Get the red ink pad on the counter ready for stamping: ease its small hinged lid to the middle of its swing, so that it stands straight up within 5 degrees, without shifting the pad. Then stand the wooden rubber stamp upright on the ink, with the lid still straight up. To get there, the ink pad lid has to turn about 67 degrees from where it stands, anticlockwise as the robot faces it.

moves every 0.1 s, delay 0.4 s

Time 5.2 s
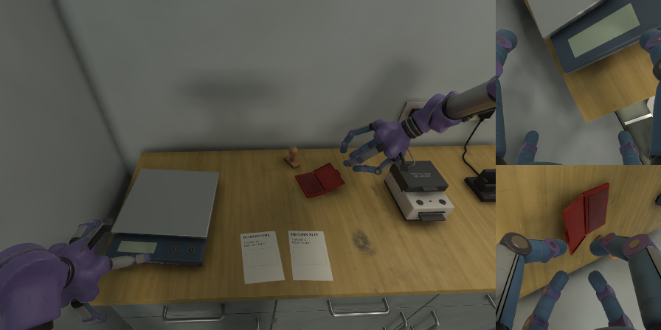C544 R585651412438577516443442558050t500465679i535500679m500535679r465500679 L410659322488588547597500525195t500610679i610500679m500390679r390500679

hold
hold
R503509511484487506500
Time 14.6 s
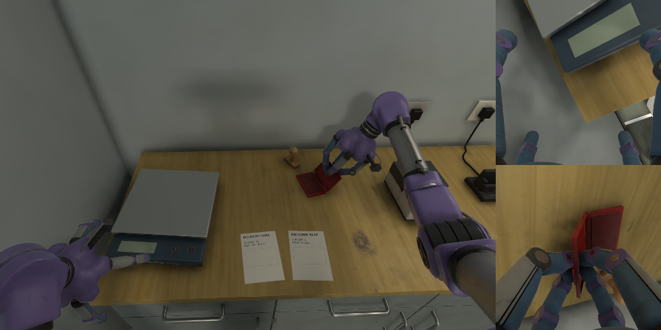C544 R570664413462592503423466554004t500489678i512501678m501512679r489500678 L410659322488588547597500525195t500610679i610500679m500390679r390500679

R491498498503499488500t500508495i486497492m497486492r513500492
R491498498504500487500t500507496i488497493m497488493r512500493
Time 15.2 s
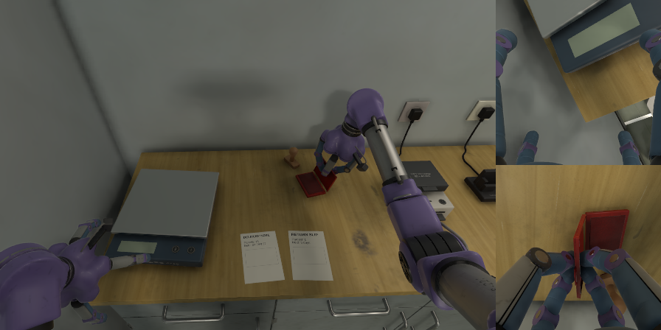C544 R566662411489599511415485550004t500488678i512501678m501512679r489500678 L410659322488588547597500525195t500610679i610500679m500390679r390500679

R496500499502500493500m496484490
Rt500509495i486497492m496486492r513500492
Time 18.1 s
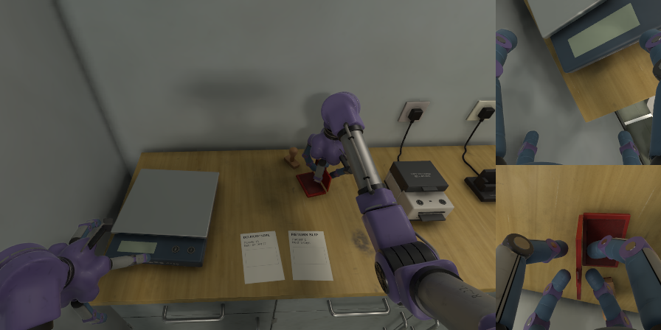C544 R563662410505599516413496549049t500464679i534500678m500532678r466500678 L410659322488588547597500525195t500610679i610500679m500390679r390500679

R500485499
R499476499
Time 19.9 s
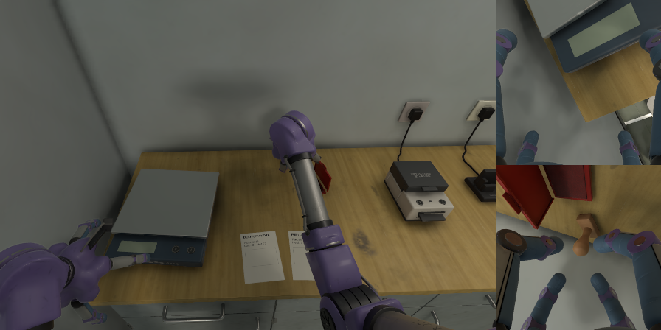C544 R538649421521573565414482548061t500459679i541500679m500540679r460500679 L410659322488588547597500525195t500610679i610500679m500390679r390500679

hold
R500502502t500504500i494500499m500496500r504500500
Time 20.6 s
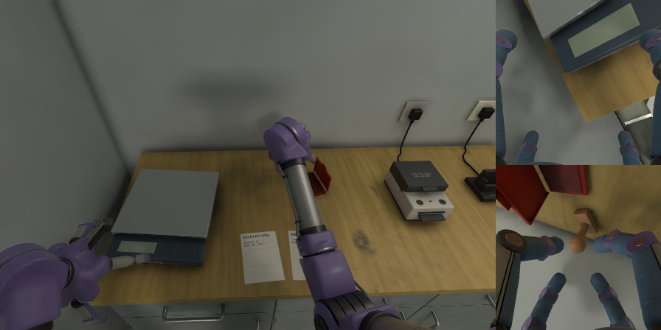C544 R537650422522571567414481548058t500461679i539500679m500539679r461500679 L410659322488588547597500525195t500610679i610500679m500390679r390500679

R505515515t500504500i495500500m500496500r504500500
R503510509t500504500i496500500m500496500r504500500
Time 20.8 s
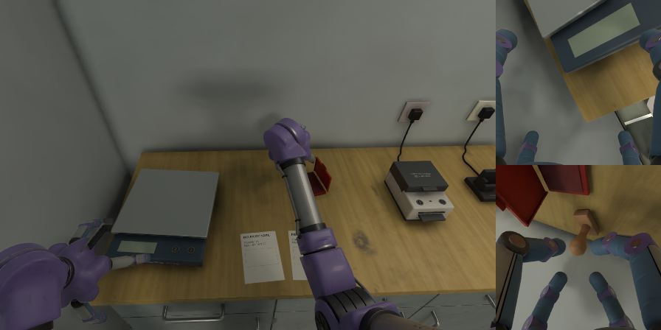C544 R538652425522571567414482548053t500463679i536500679m500536679r463500679 L410659322488588547597500525195t500610679i610500679m500390679r390500679

R502505505t500504500i495500500m500496500r505500500
Rt500504500i495500500m500495500r505500500
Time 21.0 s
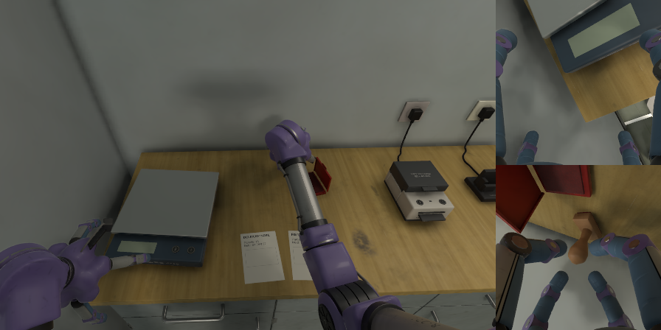C544 R539658430522571567414482548047t500467679i533500679m500534679r466500679 L410659322488588547597500525195t500610679i610500679m500390679r390500679

Rt500504500i495500500m500495500r505500500
Rt500504500i495500500m500495500r505500500
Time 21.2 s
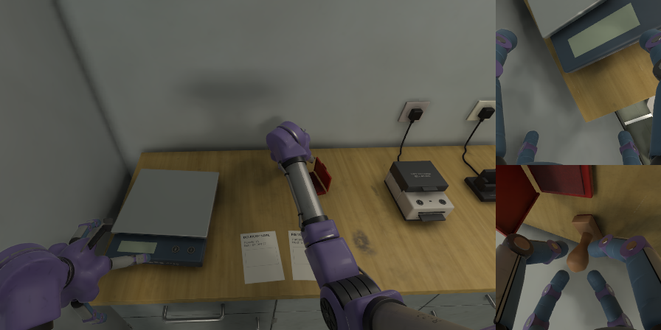C544 R540660433522571567414482548043t500469679i530500679m500531679r468500679 L410659322488588547597500525195t500610679i610500679m500390679r390500679

Rt500504500i495500500m500495500r505500500
Rt500504500i499500500m500495500r502500500
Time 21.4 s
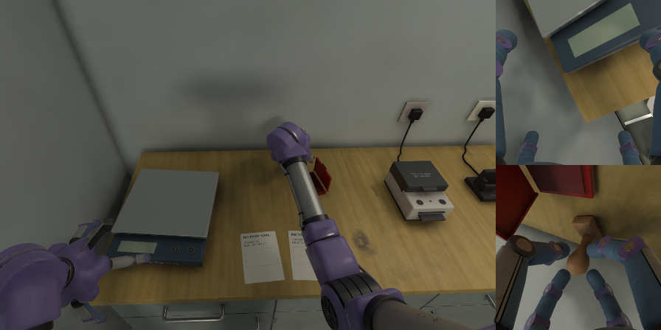C544 R540661433522571567414482548039t500471679i528500679m500530679r470500679 L410659322488588547597500525195t500610679i610500679m500390679r390500679

Rt500499500m500495500r500500499
R500499500m500495500
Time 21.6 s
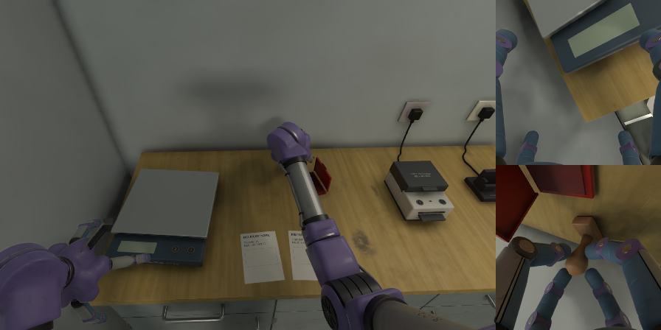C544 R540661433522571567414482548034t500473679i526500679m500527679r473500679 L410659322488588547597500525195t500610679i610500679m500390679r390500679

R500496500t500505498i492500497m500495497r507500497
R501492498t500511495i486500493m500490494r514500494
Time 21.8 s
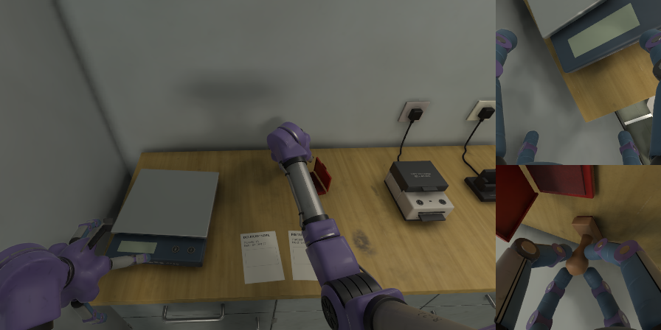C544 R540661433522571567414482548029t500475679i525500680m500523679r474500680 L410659322488588547597500525195t500610679i610500679m500390679r390500679

R503489493500502500500t500515493i480500490m500485491r519500491
R507487485500505500500m500484491r518499491
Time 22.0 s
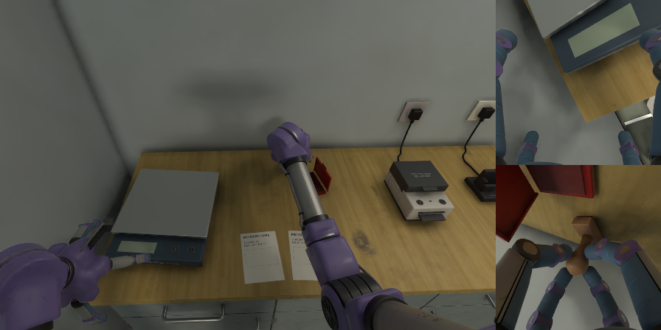C544 R540661433522571567414482548028t500474679i525500680m500522679r474500679 L410659322488588547597500525195t500610679i610500679m500390679r390500679

R511487476500508500500i482499491
R515490468500510500500r517497492
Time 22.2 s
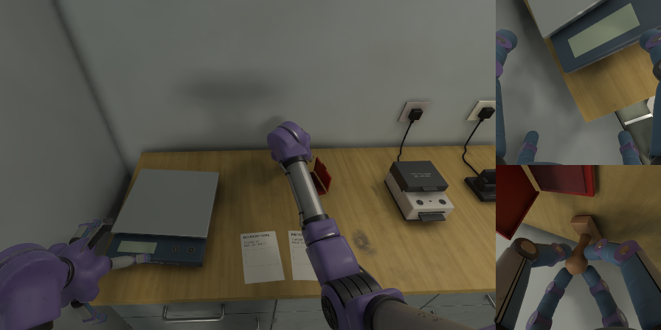C544 R540660433522571567414482548027t500475679i523500679m500521679r475500678 L410659322488588547597500525195t500610679i610500679m500390679r390500679

R518494463500512499500i482498491
R518498462500512499500
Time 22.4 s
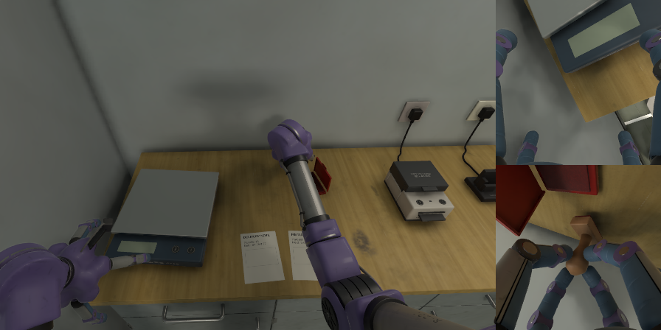C544 R542656430524571566416482550025t500476679i522501679m500521678r476501678 L410659322488588547597500525195t500610679i610500679m500390679r390500679

R516502466500511500500
R513504473500509500500
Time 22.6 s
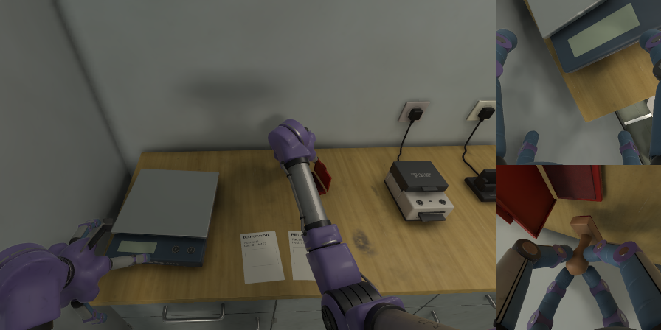C544 R544654425527571565418481555025t500476679i522501679m500521678r476501678 L410659322488588547597500525195t500610679i610500679m500390679r390500679

R508504483499506500500
R504503492499503500500
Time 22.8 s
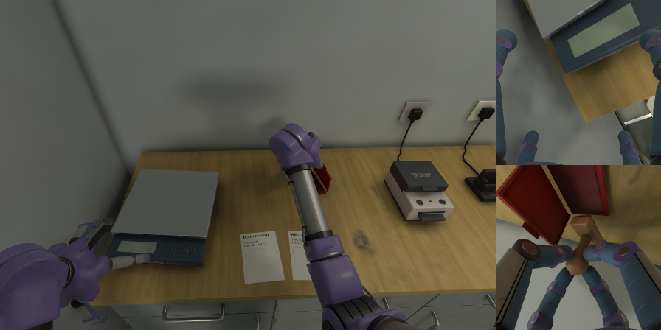C544 R549653415535570562424481563025t500476679i522500679m500521678r476501678 L410659322488588547597500525195t500610679i610500679m500390679r390500679

R501502497
R500501499500501499500
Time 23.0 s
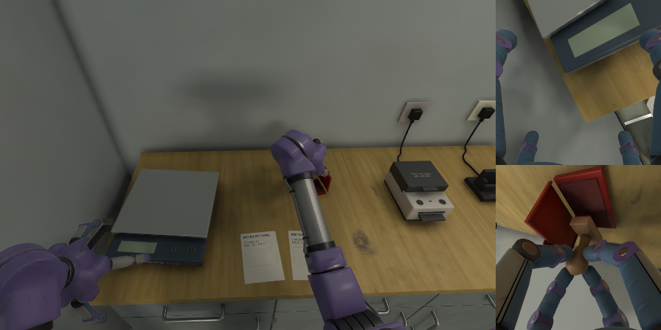C544 R552654410537570560428481567025t500476679i522500679m500521678r476501678 L410659322488588547597500525195t500610679i610500679m500390679r390500679

Ri482498491r518496491
hold
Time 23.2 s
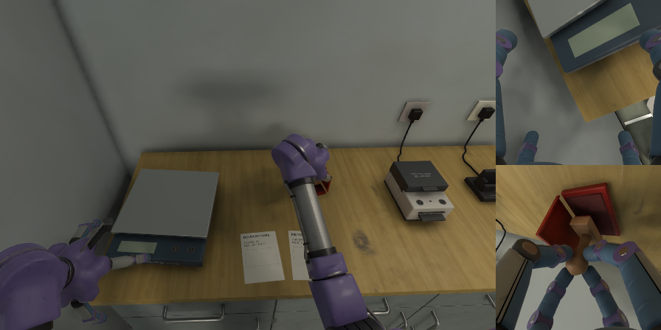C544 R553654407539571559430481569025t500476679i522500679m500521678r476501678 L410659322488588547597500525195t500610679i610500679m500390679r390500679

hold
R500501500
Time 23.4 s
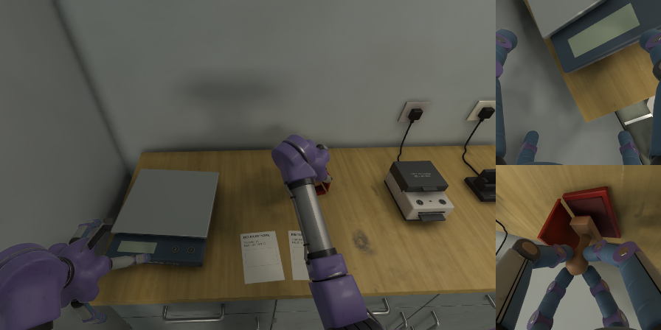C544 R553655406540570558431482570025t500476679i522500679m500521678r476501678 L410659322488588547597500525195t500610679i610500679m500390679r390500679

R500503501
R500506501
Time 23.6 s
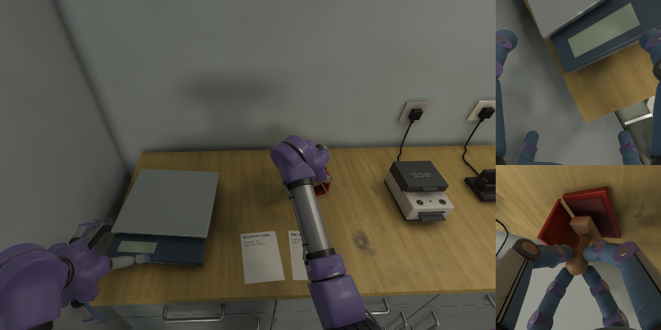C544 R553655406541570558431482570025t500476679i522500679m500521678r476501678 L410659322488588547597500525195t500610679i610500679m500390679r390500679

R500507500
R500505500500500501500
R500503500i482497491m499485492r518496491
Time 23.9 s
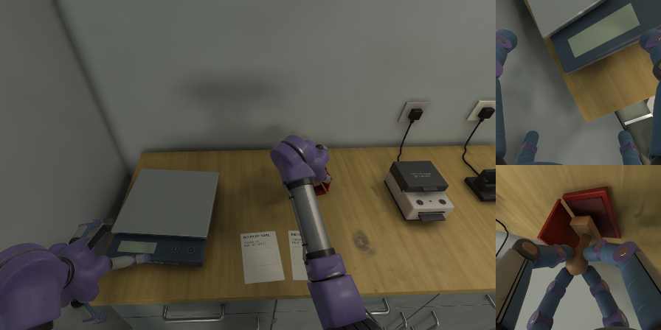C544 R553655406541570558431482570025t500476679i522500679m500521678r476501678 L410659322488588547597500525195t500610679i610500679m500390679r390500679

hold
hold
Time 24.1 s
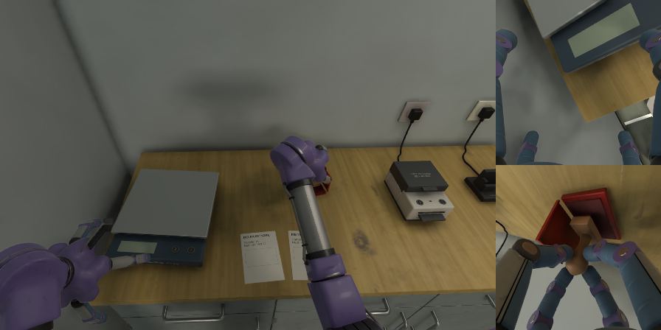C544 R553657407541570558431482570025t500476679i522500679m500521678r476501678 L410659322488588547597500525195t500610679i610500679m500390679r390500679

hold
Rt500508497i489498495m499491496r511497495
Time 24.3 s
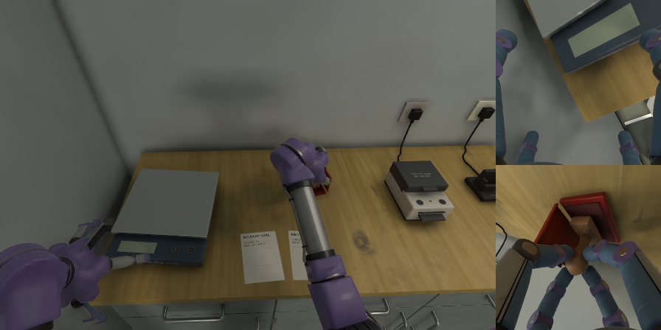C544 R553657407540571558431481570025t500476679i522500679m500521678r476501678 L410659322488588547597500525195t500610679i610500679m500390679r390500679

Rt500501499i498500499m500499499r502500499
Rt500498500i502500500m500502500r498500500
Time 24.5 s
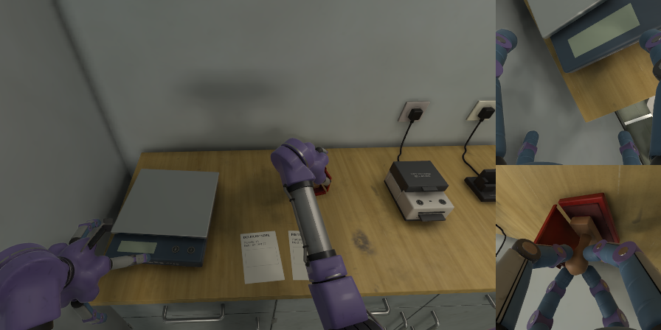C544 R553658406540571558431481570025t500476679i522500679m500520678r476501678 L410659322488588547597500525195t500610679i610500679m500390679r390500679

Rt500497500i504500500m500504500r496500500
Rt500495500i507500500m500507500r495500500
Ri507500500m500507500r495500500
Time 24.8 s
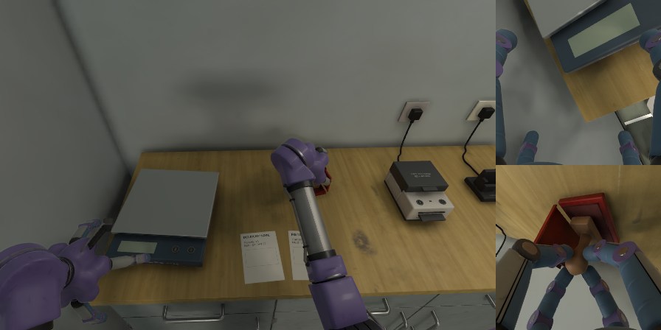C544 R553658406540571558431481570025t500476679i522500679m500520678r476500678 L410659322488588547597500525195t500610679i610500679m500390679r390500679

Rt500498499i504500500r497500500
Rr499499500
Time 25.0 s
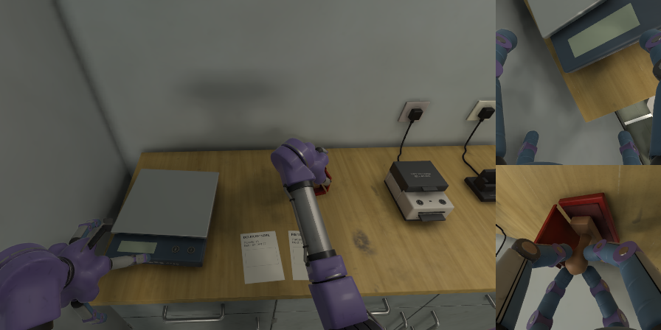C544 R553658406540571558431481570028t500474679i524500679m500522679r475501679 L410659322488588547597500525195t500610679i610500679m500390679r390500679

R499499499t500501500
R498497498
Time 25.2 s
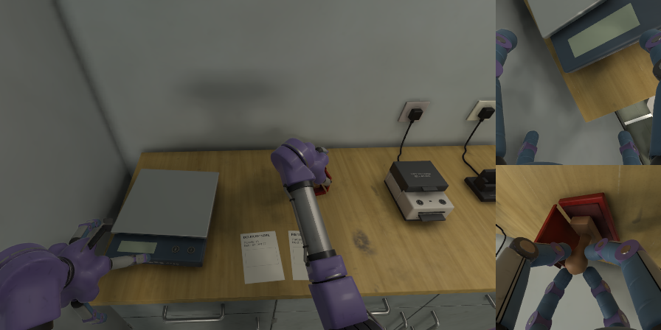C544 R553658406540571558431481570035t500471679i527500679m500525678r472501679 L410659322488588547597500525195t500610679i610500679m500390679r390500679

R497492496
R496484493
